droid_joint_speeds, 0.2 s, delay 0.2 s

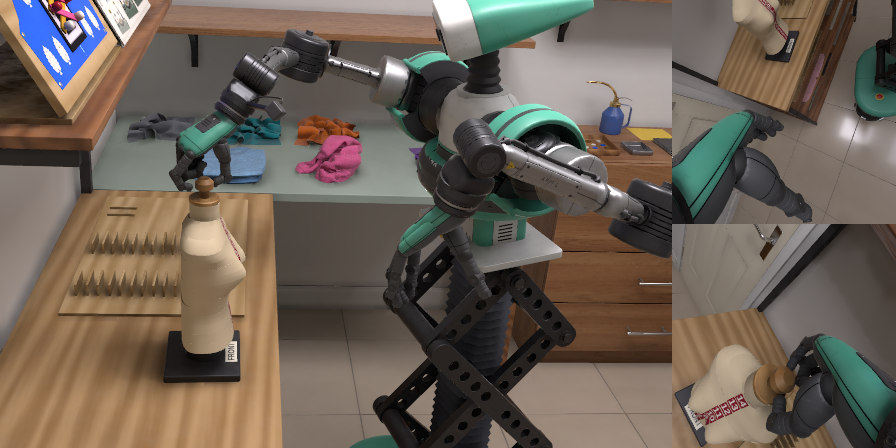R joints 111 15 -92 78 74 -74 50, 584 38 349, 3 -8 -100, 96 27 0, 21, tips 17 22 106, 17 72 107, 6 44 74, -10 40 66, -22 39 60. L joints 69 97 -41 97 109 -101 -43, 338 494 362, -23 27 -93, -60 72 36, 96, tips 15 12 123, 21 -106 124, 4 -106 125, -13 -107 122, -28 -104 102. Torso joints 286. Base. Camera 843 1387 910, -32 -85 -41, -94 33 6

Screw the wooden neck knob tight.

[0.00, 0.00, 0.00, -0.01, 0.00, 0.00, 0.00, 0.78, 0.000, 0.000, 0.000, 0.000, 0.000, 0.000, 0.000, 0.000, 0.000, 0.000, 0.000, 0.000, 0.000, 0.000, 0.000, 0.00, 0.00, 0.00, 0.00, 0.00, 0.00, 0.00, 0.00, 0.000, 0.000, 0.000, 0.000, 0.000, 0.000, 0.000, 0.000, 0.000, 0.000, 0.000, 0.000, 0.000, 0.000, 0.000, 0.000, 0.000, 0.000, 0.00]
